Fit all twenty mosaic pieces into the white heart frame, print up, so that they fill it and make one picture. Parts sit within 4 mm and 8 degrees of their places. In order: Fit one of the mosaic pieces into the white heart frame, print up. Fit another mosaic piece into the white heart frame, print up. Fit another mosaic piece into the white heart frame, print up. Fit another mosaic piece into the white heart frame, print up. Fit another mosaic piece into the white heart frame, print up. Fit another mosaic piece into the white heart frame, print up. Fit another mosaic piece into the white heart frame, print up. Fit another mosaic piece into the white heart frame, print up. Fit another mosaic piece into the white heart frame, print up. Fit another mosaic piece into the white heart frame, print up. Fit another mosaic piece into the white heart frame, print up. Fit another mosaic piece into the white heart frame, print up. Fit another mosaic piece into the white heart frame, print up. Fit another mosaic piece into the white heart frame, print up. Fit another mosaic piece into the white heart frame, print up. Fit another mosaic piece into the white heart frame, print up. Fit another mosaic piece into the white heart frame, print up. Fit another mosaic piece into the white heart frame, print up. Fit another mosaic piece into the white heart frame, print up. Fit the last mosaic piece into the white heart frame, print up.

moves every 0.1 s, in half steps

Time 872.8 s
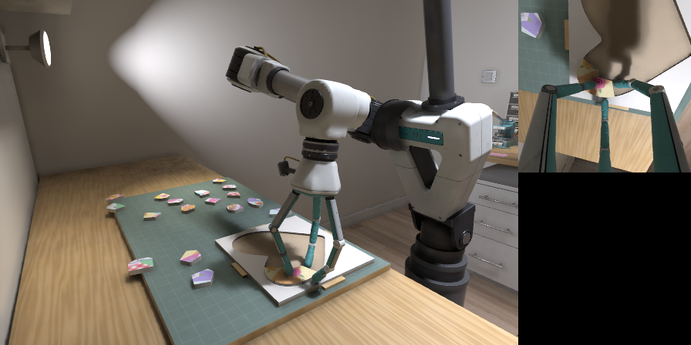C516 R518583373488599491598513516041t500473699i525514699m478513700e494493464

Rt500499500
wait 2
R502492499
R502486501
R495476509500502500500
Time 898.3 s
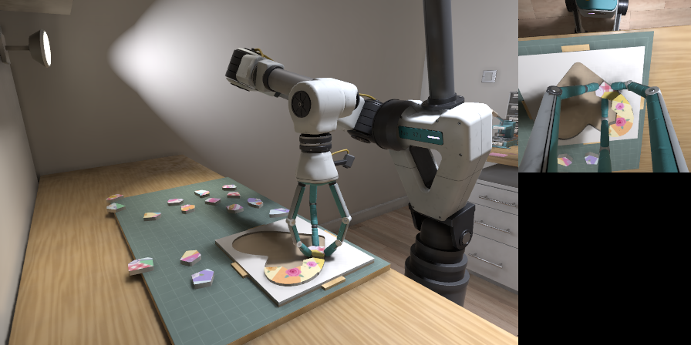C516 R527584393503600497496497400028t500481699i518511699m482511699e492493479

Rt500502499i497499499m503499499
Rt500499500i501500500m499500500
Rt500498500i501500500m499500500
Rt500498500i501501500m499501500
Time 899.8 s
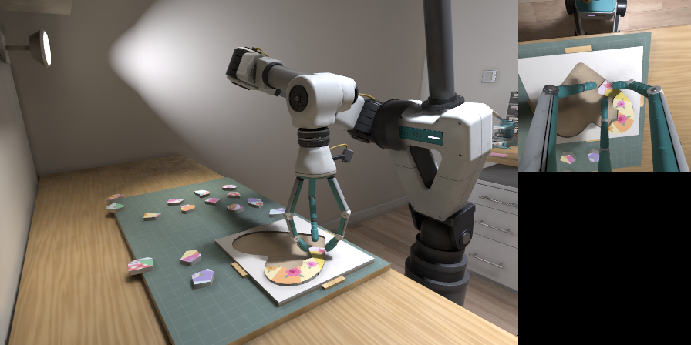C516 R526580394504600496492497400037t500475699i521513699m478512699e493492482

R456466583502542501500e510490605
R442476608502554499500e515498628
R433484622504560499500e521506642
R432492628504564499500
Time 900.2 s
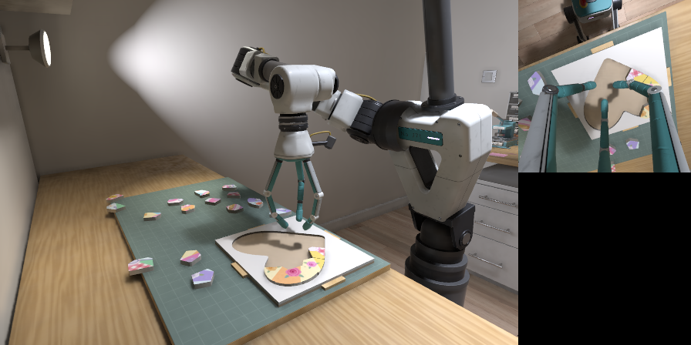C516 R516576411503600497464498407038t500474699i522513699m478512699e495491502

R432496628504564501500
R432498628504564501500
R432498628506564502500e545544633
R432498628506566500500e551548627
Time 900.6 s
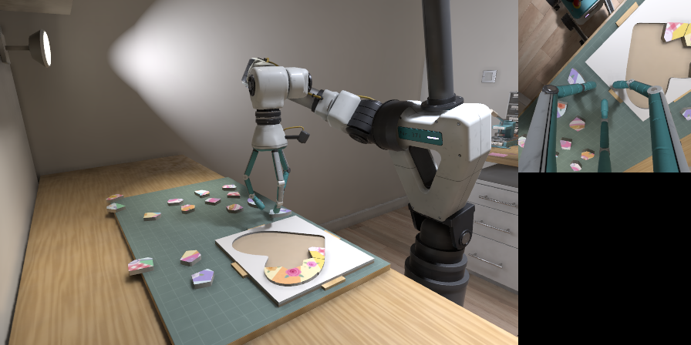C516 R504576434502600497431499428038t500474699i522513699m478512699e502497528

R432498628506566502500e555554615
R432498628504566501500e558560606
R432500628504564501500
R432500628504564501500
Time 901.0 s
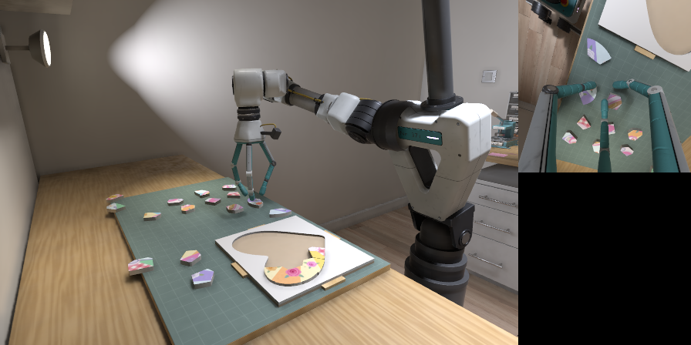C516 R491576457502600498408501461038t500474699i522513699m478512699e512507547

R432504626506564502500
R438506615506560502500
R446508601503552503500
R463506572503536503500
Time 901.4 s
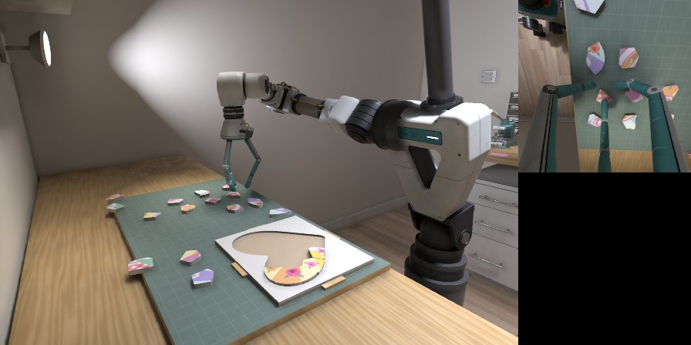C516 R480577478501600499400501496038t500474699i522513699m478512699e522519559

R480504544503522503500
hold
R499498504
R500498500500500500500
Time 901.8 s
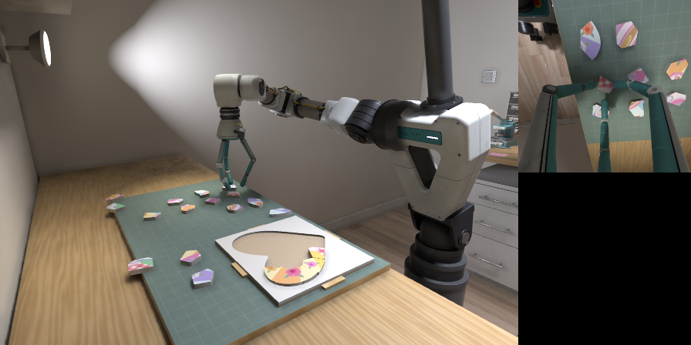C516 R477578484500600500400500506038t500474699i522513699m478512699e524522561

hold
R502498499
hold
R503506497
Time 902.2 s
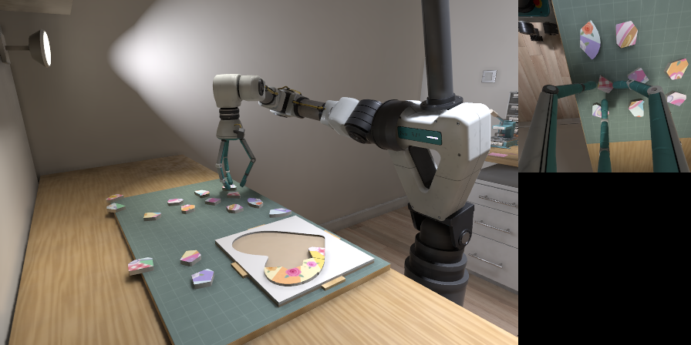C516 R477578484500600500400500506038t500474699i522513699m478512699e524522561

R502518499
R502528499
R502532499
R502526499
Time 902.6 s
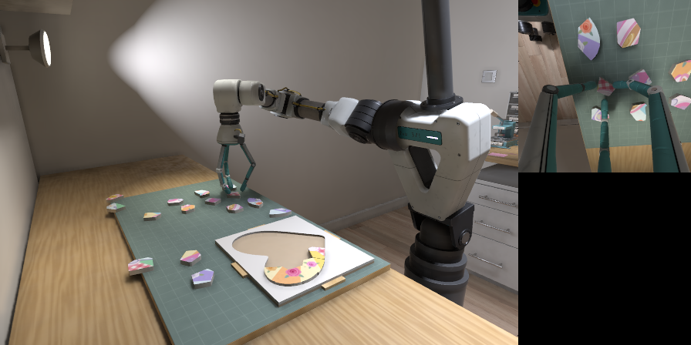C516 R477583484500600500400500506038t500474699i522513699m478512699e524523561

R502518499
R502510499
hold
hold
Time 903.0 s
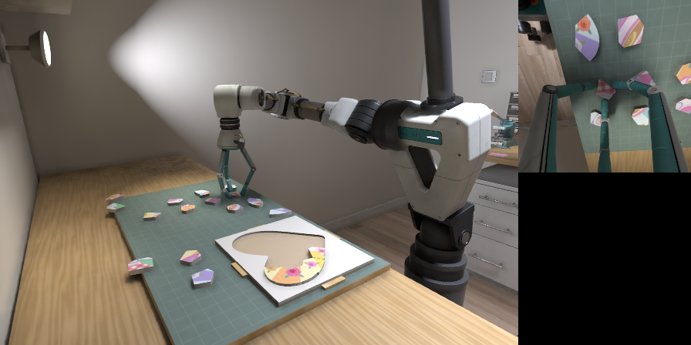C516 R477585484500600500400500506038t500474699i522513699m478512699e524524562

hold
Rt500504500i496498500m504498500
hold
Rt500504500i496498500m504498500
Rt500500501i499500500m501500500
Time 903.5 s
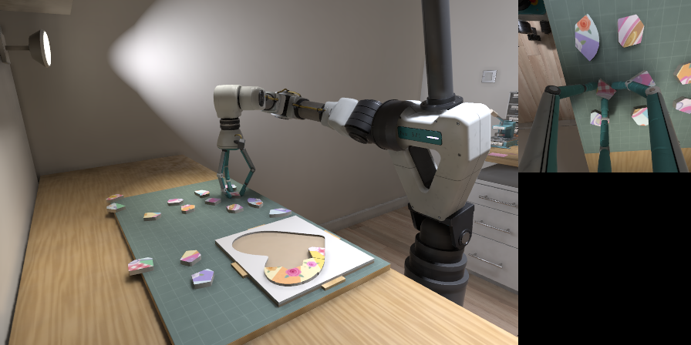C516 R477586484500600500400500506031t500478700i519511700m481511700e524524562

Rt500504499i494497498m506497498
Rt500508497i489493496m511494496
hold
hold
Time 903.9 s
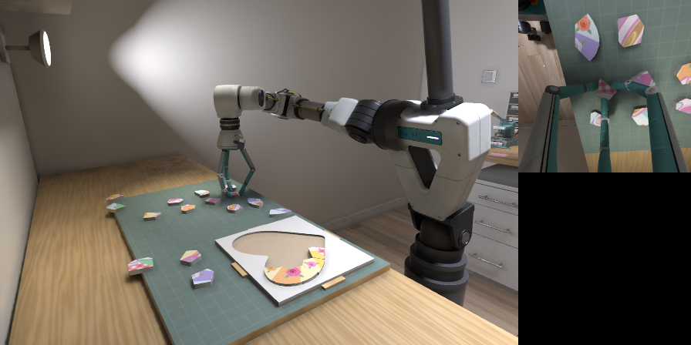C516 R477586484500600500400500506029t500480699i519510699m482510699e524524562

hold
R502490499
R505480497i489495497
R510468488500494500500
R519460472500486500500e490476486
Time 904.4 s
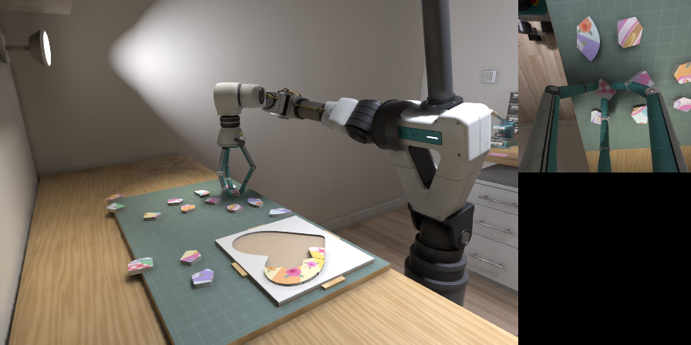C516 R477583483500600500400500505028t500480698i518511699m482510699e524523561

R538458443501470498500e477456474
R556458413499454498500
R572468388499440498500
R580480374497432495500
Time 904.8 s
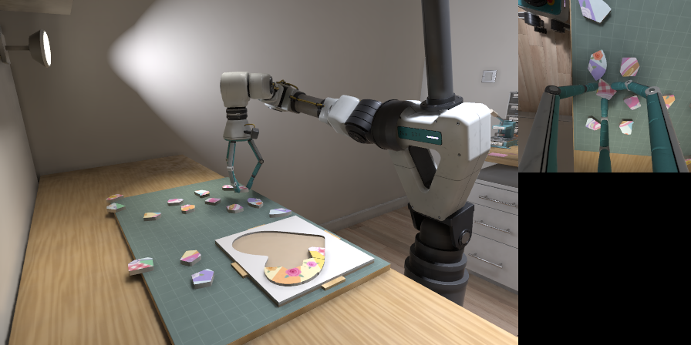C516 R485577470501600500402501481028t500480698i518511699m482510699e518514555

R587492368497428495500e442430417
R587496366495428494500e443432407
R587498366495428494500e441438392
R587498366494426494500i490494497m511496497e445446387
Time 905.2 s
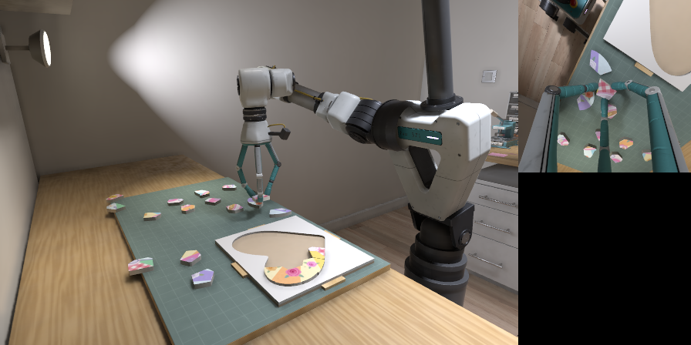C516 R500576447504600500419503441028t500480698i518511699m482510699e507501538

R587498366493426496500e448454377
R587500366493428496500e453462368
R587506366493428496500e456474365
R585512367491430495500e461488360
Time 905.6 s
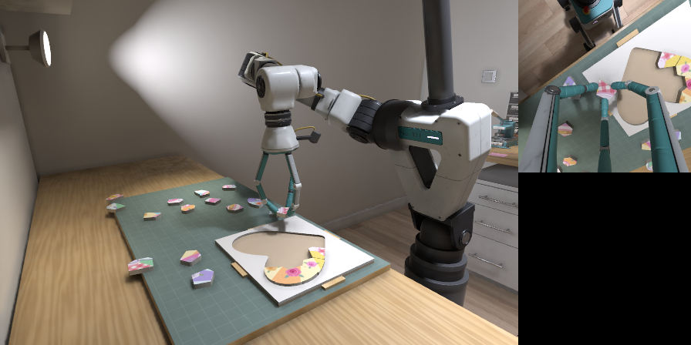C516 R513576426506600499448503415028t500480698i518511699m483510699e498492513

R579514378491434495500e468500371
R570516396493444496500e477506384
R548514425494460498500
R531510455494476498500
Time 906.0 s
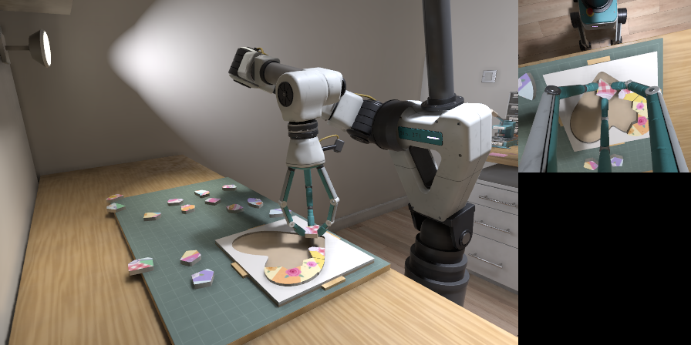C516 R526579404509600499486500401028t500480698i518511699m483510699e493491491

hold
R506502495498496499500
R502500499
hold
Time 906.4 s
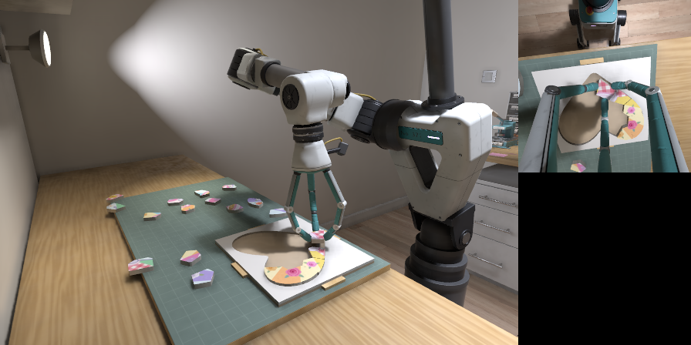C516 R528580401510600498491498400028t500480698i518511699m483510699e493492489

hold
hold
R502502501499502496500
R499504502
R499504502t500505499i488495496
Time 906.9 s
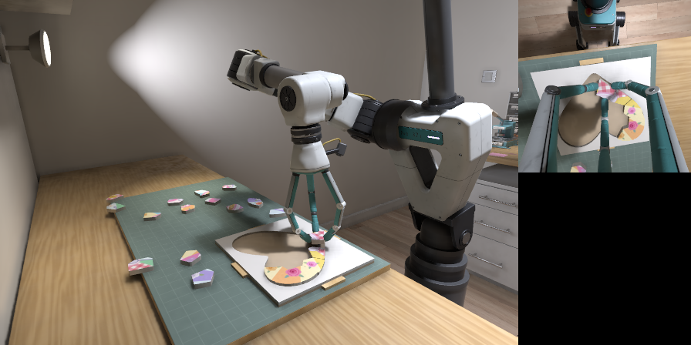C516 R528581402511599497491498400028t500480698i518511699m483510699e492493489

R502506501
R504506499
R502508499
R502508499
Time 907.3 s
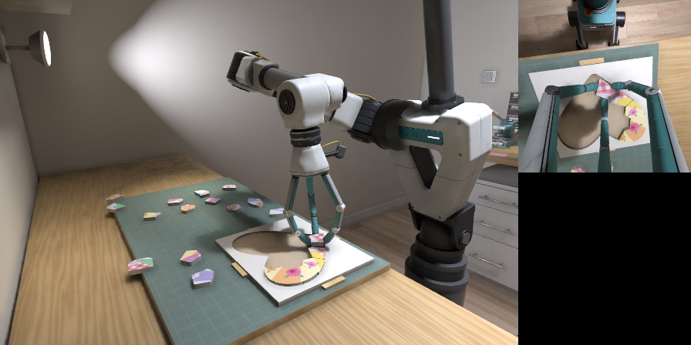C516 R528582402512599497490498400029t500479699i518511699m482510699e492494489

R502508499
R502508499
R503506497
R506502495
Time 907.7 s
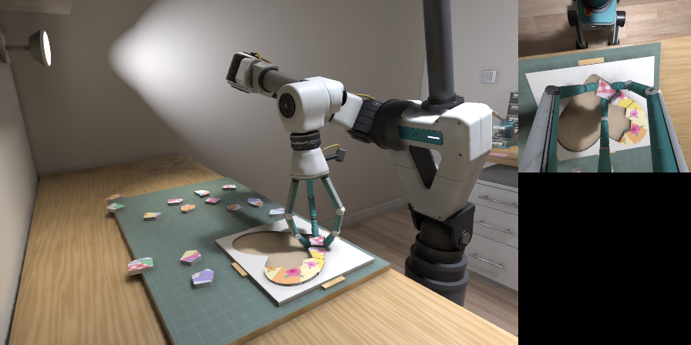C516 R528584401512599497490498400029t500479699i518511699m482510699e492495489

hold
hold
Rt500503500i495497499m505498499
Rt500500501i500500501m500500501
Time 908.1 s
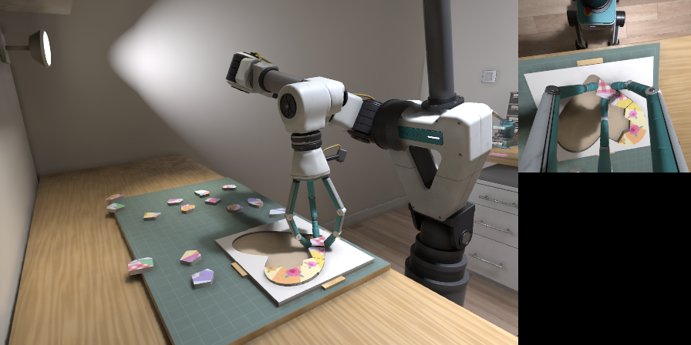C516 R528584401512599497490498400030t500479699i519511699m482510699e492495488

Rt500499500i501501500m499500500
Rt500498499i501501499m499501499
Rt500498499i501501499m499501499
Rt500498500i502501500m498501500
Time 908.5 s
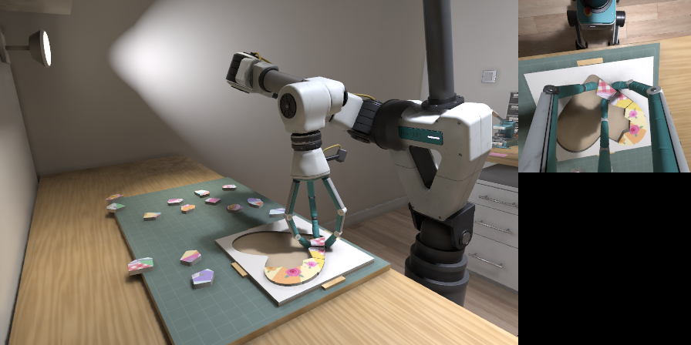C516 R528584401512599497490498400034t500477699i520512699m480511699e492495488

hold
Rt500498500m498501500
Rt500498500i501501500m498501500
hold
Ri501500500
hold
Rt500499501
hold
R502490499501500502500
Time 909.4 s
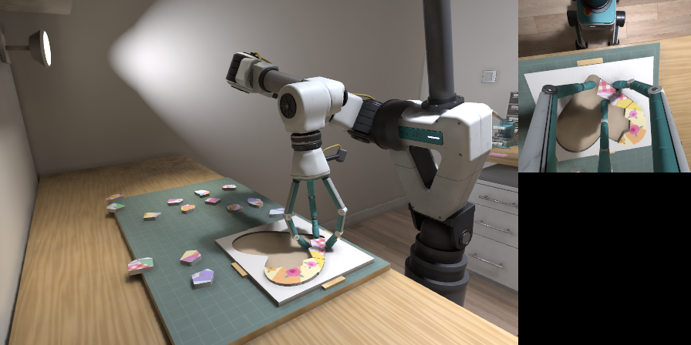C516 R528584401512599497490498400040t500473700i523513699m477513699e492495488

R505472497501500509500
R507456498504500516500
R509446499504500520500e524450484
R507456498505500516500e521456486
